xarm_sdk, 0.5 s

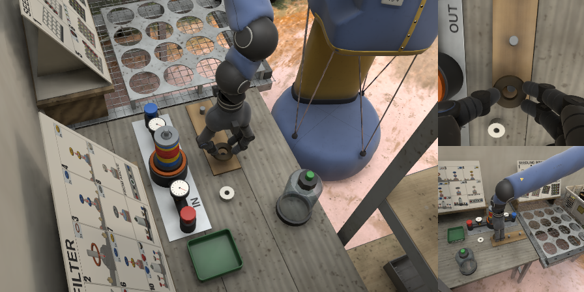R 634 -620 70, 0 0 -100, -27 96 0, 32, tips 0 -28 176, 15 26 177, -15 26 177. Base. Camera 1248 -737 981, -56 9 -82, 7 100 7
arm.set_servo_cartesian([633.6, -620.2, 69.9, 179.8, -0.1, -164.5])
arm.set_gripper_position(178)
arm.move_thumb(0.0, -28.1, 175.6)
arm.move_index(15.2, 26.3, 177.4)
arm.move_middle(-15.2, 26.4, 177.2)
base.move(0.0, 0.0, 0.0)

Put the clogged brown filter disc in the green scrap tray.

arm.set_servo_cartesian([701.6, -629.3, 97.8, 179.8, -0.1, -164.5])
arm.set_gripper_position(96)
arm.move_thumb(0.0, -20.1, 172.8)
arm.move_index(15.2, 20.4, 175.5)
arm.move_middle(-15.2, 20.6, 175.2)
base.move(0.1, 0.0, 0.0)
